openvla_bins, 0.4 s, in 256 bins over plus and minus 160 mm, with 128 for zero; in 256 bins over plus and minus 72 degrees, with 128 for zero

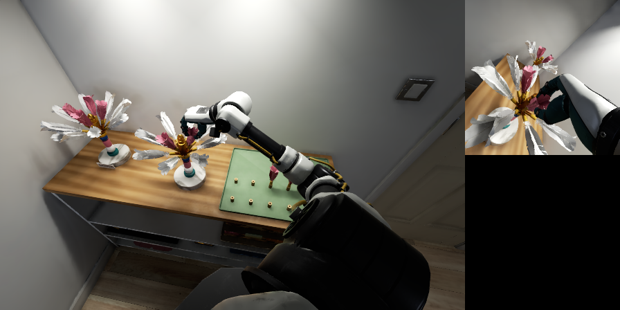R -146 -76 695, -32 51 80, -88 -47 -5, 18, tips 15 29 124, 24 62 125, 6 63 125, -10 43 56, -22 41 51. Base. Head -46 46. Camera 1552, 0 -69 -72

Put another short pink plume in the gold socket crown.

128 128 128 128 128 128 93 128 113 129 129 142 129 128 139 129 128 127 130 127 128 130 128 128 128 128 128
